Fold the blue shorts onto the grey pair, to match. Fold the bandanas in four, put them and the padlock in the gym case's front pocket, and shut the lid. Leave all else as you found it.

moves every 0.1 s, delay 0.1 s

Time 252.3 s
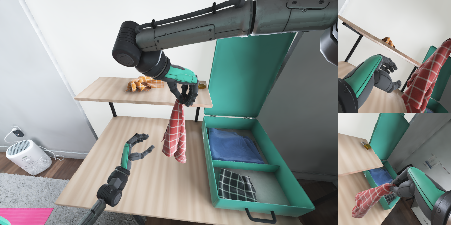C539 R509555336517598507589482543000t516544624i523552626m504548625r487547622l473549609e553498287 L474611338581509558548549427035t515478624i521429625m504428625r487428622l472426609e415601217 E506537

L509504503515500501500
L509504503515500500500
L509504504514499500500
L508503503512499500500
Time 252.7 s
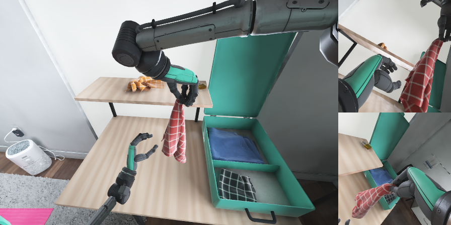C539 R509555336517598507589482543000t516544624i523552626m504548625r487547622l473549609e553498286 L478612340580496559548564439035t515478624i521429625m504428625r487428622l472426609e419604225 E506537

L506502502509500500500
L503501501506500500500
L501500501
hold
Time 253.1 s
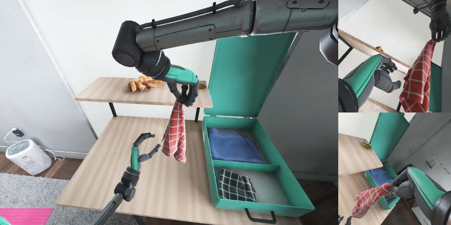C539 R509555336517598507589482543000t516544624i523552626m504548625r487547622l473549609e553498286 L480613340580489559548570448035t515478624i521429625m504428625r487428622l472426609e422606230 E506537

L500500500
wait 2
L501500500
L502500501
L503499502
L505498503
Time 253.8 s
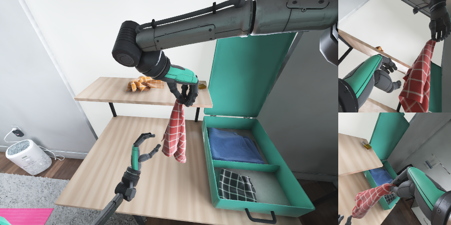C539 R509555336517598507589482543000t516544624i523552626m504548625r487547622l473549609e553498286 L480613341580489559548570448035t515478624i521429625m504428625r487428622l472426609e423606231 E506537

L507497503
L508496504
L507495504
L506494504
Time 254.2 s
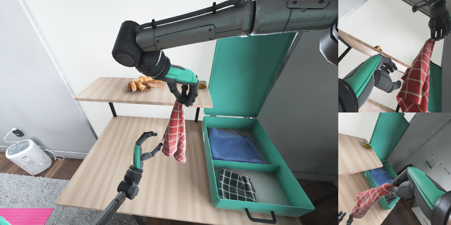C539 R509555336517598507589482543000t516544624i523552626m504548625r487547622l473549609e553498286 L483612342580489559548570448035t515478624i521429625m504428625r487428622l472426609e424607232 E506537

L505493503
L504491503
L503491503
L502493503
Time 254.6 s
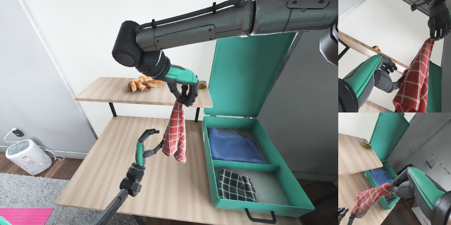C539 R509555336517598507589482543000t516544624i523552626m504548625r487547622l473549609e553498286 L485609344580489559548570448035t515478624i521429625m504428625r487428622l472426609e425607233 E506537

L501496502
hold
L500499500
hold
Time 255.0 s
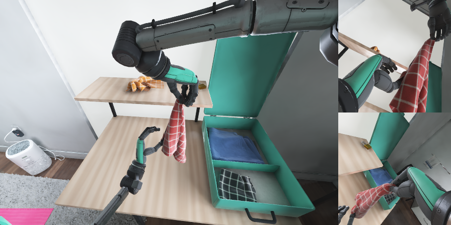C539 R509555336517598507589482543000t516544624i523552626m504548625r487547622l473549609e553498286 L485607345580489559548570448035t515478624i521429625m504428625r487428622l472426609e426607233 E506537

hold
hold
hold
hold
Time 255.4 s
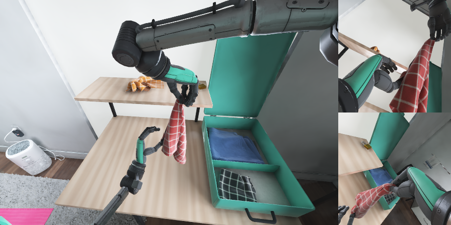C539 R509555336517598507589482543000t516544624i523552626m504548625r487547622l473549609e553498286 L485607345580489559548570448035t515478624i521429625m504428625r487428622l472426609e426607233 E506537

hold
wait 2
L501499499t500498500m500501500r500502500l500502500
L502499499t501496500r500504500l500504500
L502499499t501487497i500505499m500503499r500504500
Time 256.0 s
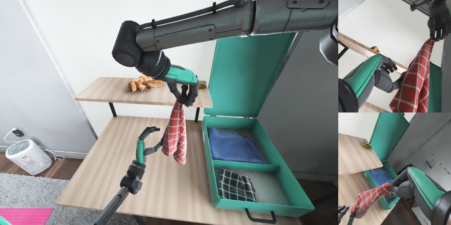C539 R509555336517598507589482543000t516544624i523552626m504548625r487547622l473549609e553498286 L486607344580489559548570448034t515478624i521429625m504428625r487428622l472426609e426607233 E506537

L502499499t500496500i500503500m500504500r500504500l500504500
Lt500499501i500503501m500504501r500503500l500503500
L502500499t500501502i500502501m500504501r500504500l500504500
Lt500498500i500504500m500505500
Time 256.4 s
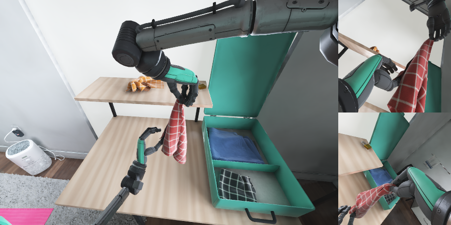C539 R509555336517598507589482543000t516544624i523552626m504548625r487547622l473549609e553498286 L486607344580489559548570448024t515471624i521432625m504432625r487433622l472431609e426607233 E506537

L502499499t500496500i500505500m500506500r500505500l500504500
Li500505500r500503500
L502499499t500497499i500501499m500501499r500504500l500504500
Lt501487496i500506498m500504498
